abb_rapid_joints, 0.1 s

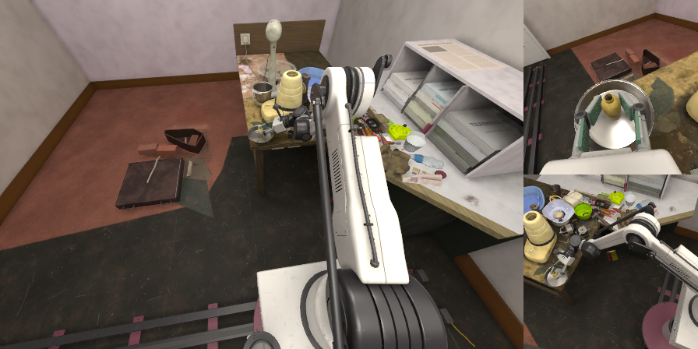R joints 9 71 142 59 81 96, 871 83 58, 29 81 -50, 94 -34 0, 32. Torso joints 285. Camera 53 189 753, 59 -9 -80, -14 -99 0
MoveAbsJ [8.9,70.8,141.8,59.5,80.7,95.7], vmax, fine, tool0;
g_MoveTo 32.1;
Set_torso [285.4];

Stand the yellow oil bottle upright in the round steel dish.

MoveAbsJ [8.9,71.2,141.9,59.4,80.7,95.7], vmax, fine, tool0;
g_MoveTo 24.7;
